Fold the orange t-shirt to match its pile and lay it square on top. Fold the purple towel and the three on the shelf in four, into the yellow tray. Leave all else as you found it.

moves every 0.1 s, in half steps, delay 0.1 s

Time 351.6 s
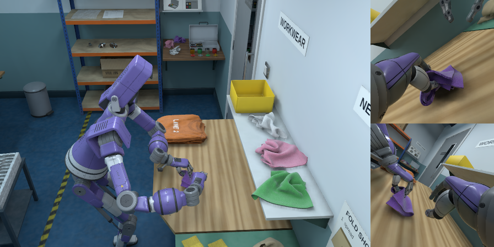C534 R520802561517582555524443578030t515524624i521569625m504569625r487570621e437779506 L506824600540592501408540495005t517465624i522445627m508445626r487452622e457798673

L502488500
L500496500500500498500
L500500500
hold
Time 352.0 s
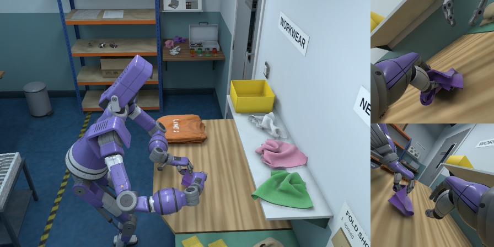C534 R520802561517582555524443578030t515524624i521569625m504569625r487570621e437779506 L507822600542591502410542495005t517465624i522445627m508445626r487452622e457798673

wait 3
L506492500500500498500
L514482503500500496500
L520472503500500494500
L522468503500500494500
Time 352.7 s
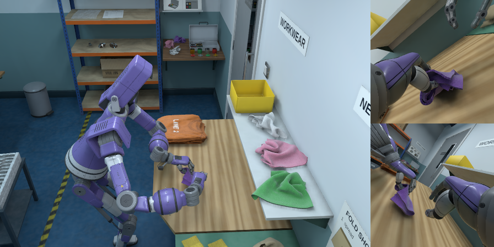C534 R520802561517582555524443578030t515524624i521569625m504569625r487570621e437779506 L509819600544590502410544495005t517465624i522445627m508445626r487452622e458797673

L524462505500500492500e520482505
L526458507501500490500m497516492e522478507
L529454512501500490500
L529450512501500490500
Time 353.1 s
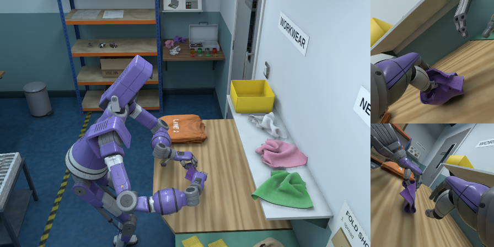C534 R520802561517582555524443578030t515524624i521569625m504569625r487570621e437780506 L514811601549587502413549496005t516465624i522445627m505444627r487452622e461794674

L527446511501500490500t505459478
L523446513501500490500
L523444517501500490500e519474513
L523444521501500490500e519472517
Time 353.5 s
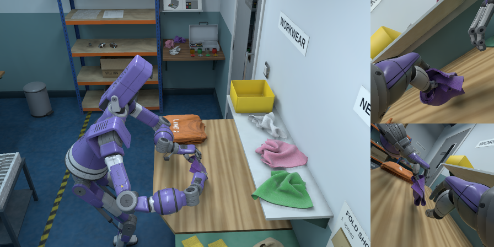C534 R520802561517582555524443578030t515524624i521569625m504569625r487570621e437779506 L520800604555584503416555496005t516464624i522444627m503444627r487452622e465790676

L523444523500500492500i496529485e517472517
L519446523500500492500
L515448523500500492500
L513452523500500492500
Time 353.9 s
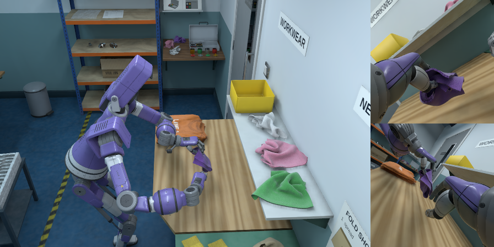C534 R520802561517582555524443578030t515524624i521569625m504569625r487570621e437779506 L524788609560580503420560496005t516464624i522444627m503444627r487452622e468785679

L511458521500500494500
L511462521500498494500
L507468518500498494500e507482516
L505474514m502517491
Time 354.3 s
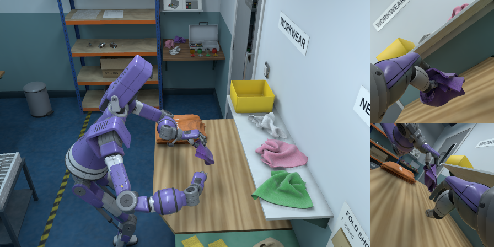C534 R520802561517582555524443578030t515524624i521569625m504569625r487570621e437779506 L527780613563578503423563496005t516464624i522444627m503444627r487452622e469781682

L502486508500500498500
hold
Li496530485
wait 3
R508486500500502500500t500497500i500503500m500503500r500504500 L502488506
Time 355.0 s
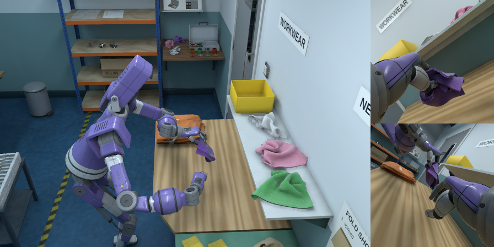C534 R520802561517582555524443578030t515524624i521569625m504569625r487570621e437779506 L527777615564577503423564496004t516464624i522444627m500445627r487452622e470779684

R518474501500506500500t500495500i500505500m500505500r500505500 L505476514
R526462501500510500500 L507466520500500498500
R526458503500512500500 L507464522
R530450504500512500500e514476493 L507456524
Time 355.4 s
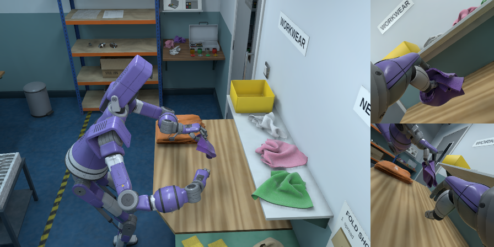C534 R524797561519582554528443577039t515520624i521574625m504574625r487575621e439778506 L528772618565576503424565496004t516464624i522444627m500445627r487452622e471777686

R532444502500514500500e516476493 L507450528
R536438502500516498500e518476497 L508446530500500498500e509466522
R538434506500518498500 L510442533t505460478
R538428506500518500500 L510436535500500498500
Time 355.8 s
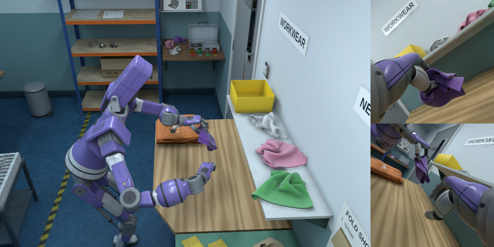C534 R531785562525582552536443574040t515519624i521574625m504574625r487575621e442774505 L530762624565576503424565496004t516464624i522444627m500445627r487452622e472772690

R538426508500518500500 L510432537500500498500
R536420508500520500500 L510428539
R534418508500522500500 L510426539500500498500e505456522
R532412508500522498500 L510422541e505452524
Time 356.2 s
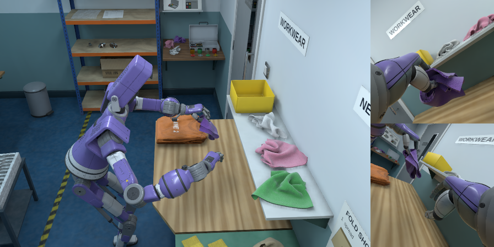C534 R539769563531582548546443568040t515519624i521574625m504574625r487575621e448768505 L532747631566575503425566496004t516464624i522444627m500445627r487452622e473765694

R528414509500520498500 L508424538500500498500e505456520
R525412511500522500500 L510422539e503456518
R523412513498522504500 L510422539500500498500
R521408517496520504500 L508418538
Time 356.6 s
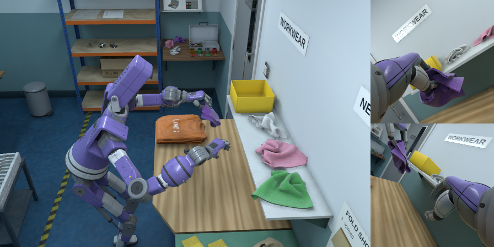C534 R545751565538582542556443560040t515519624i521574625m504574625r487575621e454760506 L534731639566575503425567496004t516463624i522444627m500445627r487452622e474756698

R519412523496518506500 L508422538
R517410527496518506500 L508420536
R517412529496520506500 L508422536
R514414533494518506500 L508424534
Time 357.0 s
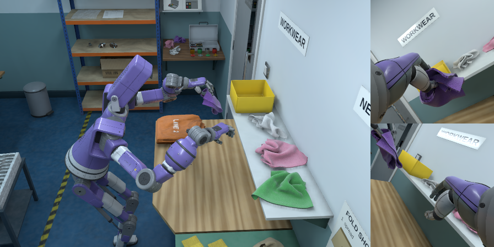C534 R549732570539585534566448554040t515519624i521574625m504574625r487575621e463750510 L536715647567575503426567496004t516463624i522444627m500445627r487452622e475746700

R512418535496518506500 L508428532e498452506
R510426535496516504500 L507434528
R508428532496516504500 L505436528
R506432532496514504500 L505440524
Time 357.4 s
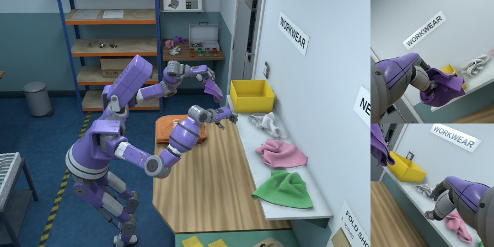C534 R552716576539588526574453547040t515519624i521574625m504574625r487575621e472738519 L537700654567575503425567496004t516463624i522444627m500445627r487452622e475737701

R504438532496512504500e520438539 L505444522
R502444530496512504500 L505450520
R501448526498510502500 L503456518
R499454522498510502500 L501460516
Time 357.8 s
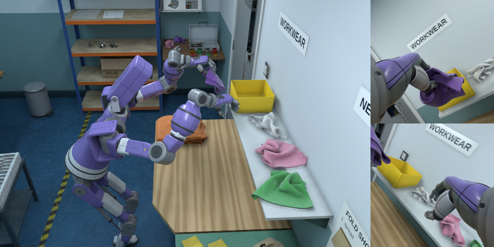C534 R553703583538590520580457541040t515519624i521574625m504574625r487575621e476726528 L538689658567575503425567496004t516463624i522444627m500445627r487452622e474730700

R499464518498508502500 L501468514
R499480510 L502482508
hold
hold
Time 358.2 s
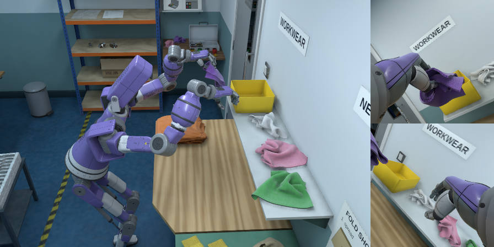C534 R553697586538591518582458538040t515519624i521574625m504574625r487575621e478719533 L539683661567574503426567496004t516463624i522444627m500445627r487452622e474725699

R500500500
hold
L500500500 B501500500
B509500500
B524500500
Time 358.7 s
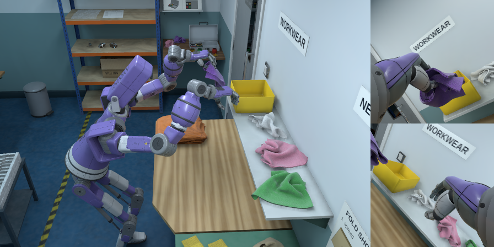C534 R553697586538591518582458538040t515519624i521574625m504574625r487575621e478719533 L539683661567574503426567496004t516463624i522444627m500445627r487452622e474725699

B540500499
B550500499
B554500499
B548500500
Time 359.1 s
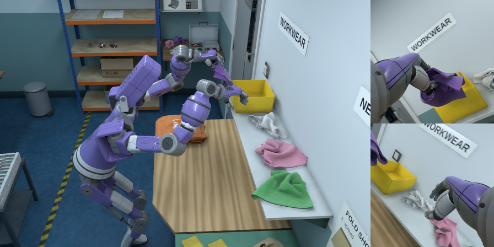C534 R563697586539590518582457538040t515519624i521574625m504574625r487575621e492719534 L549683661567574503426567496004t516463624i522444627m500445627r487452622e488725700

B534500500
B516500500
hold
hold
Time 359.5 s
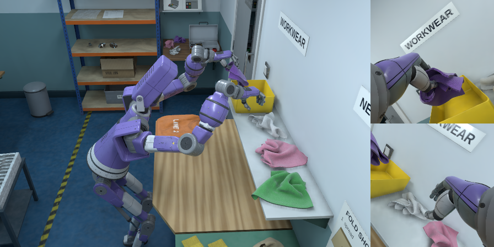C534 R584698587538591518582458538040t515519624i521574625m504574625r487575621e507719535 L570684662566575503425566496004t516463624i522444627m500445627r487452622e504725701

hold
hold
R506504500
hold
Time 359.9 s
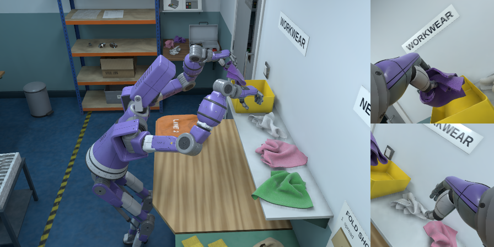C534 R581697587538591518582458538040t515519624i521574625m504574625r487575621e506719535 L568683661567574503426567497004t516463624i522444627m500445627r487452622e503725701

hold
hold
hold
hold
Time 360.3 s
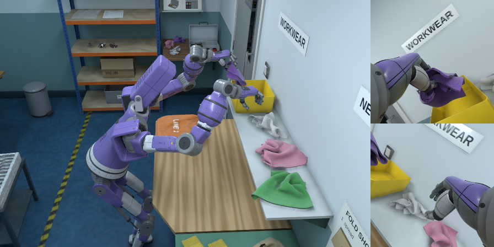C534 R581697587538591518582458538040t515519624i521574625m504574625r487575621e507719535 L568683662567574503426567497004t516463624i522444627m500445627r487452622e503725701

hold
L512500503
L524500503500500498500
L536502504
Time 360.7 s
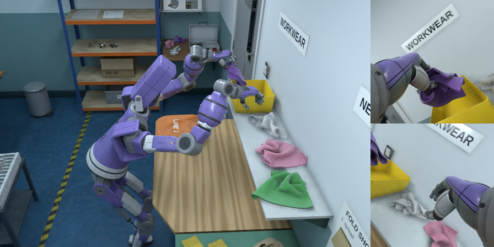C534 R582697587538591518582458538040t515519624i521574625m504574625r487575621e507719535 L569683662567574503426567496004t516463624i522444627m500445627r487452622e503725701

L540504506500500498500
L544506508500500496500
L548506508
L550508506500498496500
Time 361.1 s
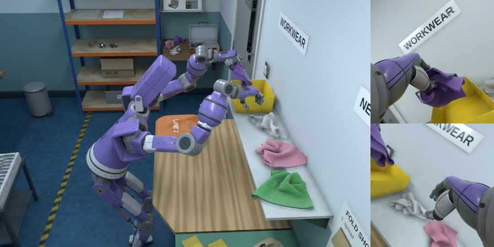C534 R582697587538591518582458538040t515519624i521574625m504574625r487575621e507719535 L577684663568573503427568497004t516463624i522444627m500445627r487452622e504726699

L552512507500498496500
L550516504500500496500
L548518506500500494500
L546522504
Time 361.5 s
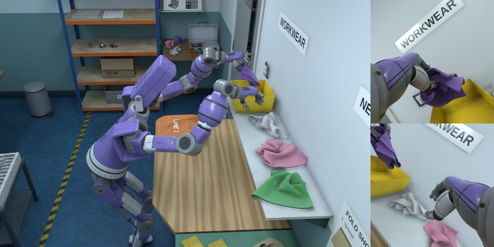C534 R582697587538591518582458538040t515519624i521574625m504574625r487575621e507719535 L587686664569572503428569496004t516463624i522444627m500445627r487452622e506728697

L544528502500500496500
L542540502
L538550502500500496500
L528554501e497536512
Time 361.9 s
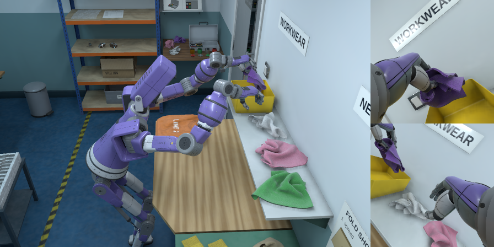C534 R582697587538591518582458538040t515519624i521574625m504574625r487575621e507719535 L597692665571571504429571497004t516463624i522444627m500445627r487452622e507732695

L520554503
L512550503
L506548500500500502500
L502542500500500504500
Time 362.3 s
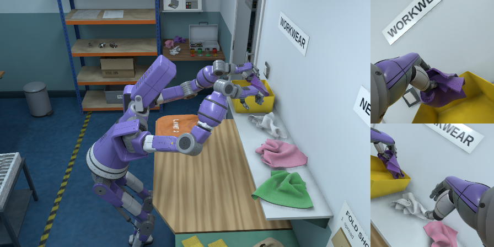C534 R582697587538591518582458538040t515519624i521574625m504574625r487575621e507719535 L601703665572570504430572497004t516463624i522444627m500445627r487452622e507739697

L502536500
L502532500500500502500
L500526500500500502500
L500516500
